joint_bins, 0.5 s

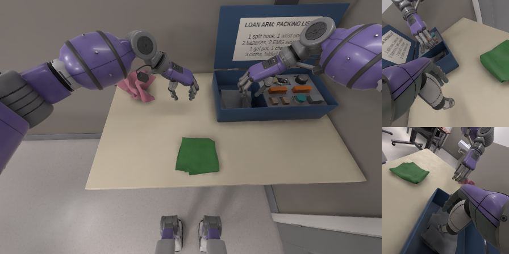R joints 95 51 -75 76 113 -72 -74, 531 -227 887, 0 1 -100, 1 100 1, 29, tips 15 26 124, 21 69 125, 4 73 125, -12 72 122. L joints 93 32 -76 84 94 -60 -42, 527 28 873, 0 0 -100, -9 100 0, 41, tips 15 -19 124, 21 -75 126, 4 -75 125, -12 -75 122. Torso joints 425. Base. Head 0 60. Camera 156 0 1289, 50 0 -87, 0 -100 0

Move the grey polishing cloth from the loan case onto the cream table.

137 113 122 96 134 118 112 89 128 125 128 128 129 128 128 127 128 128 128 128 128 128 128 128 128 128 128 108 128 128 128 128 128 128 128 128 128 128 128 128 128 128 128 128 128 128
